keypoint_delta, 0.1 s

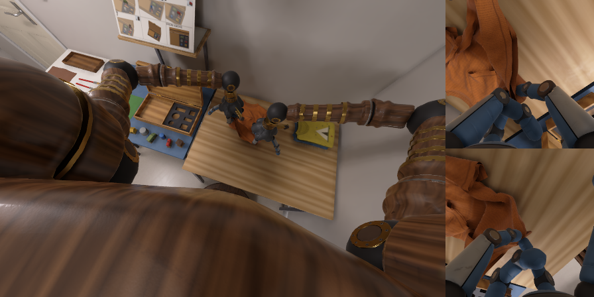R 201 795 364, -7 100 4, -63 -2 -78, 1, tips 0 -8 178, 140 0 161, -1 12 179, 26 0 113. L 53 768 481, 7 100 -5, -32 -2 -95, 0, tips 0 3 174, -26 0 114, 0 -16 181, -141 0 161. Base. Head 18 69. Camera 933, 0 93 36, 100 0 0

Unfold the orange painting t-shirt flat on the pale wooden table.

R505506492494501493501501499t500506497i500500500m501493497r500500501 L494508483500499496500499496t500498500i500500500m500511494r500500500 B500500500 E500500
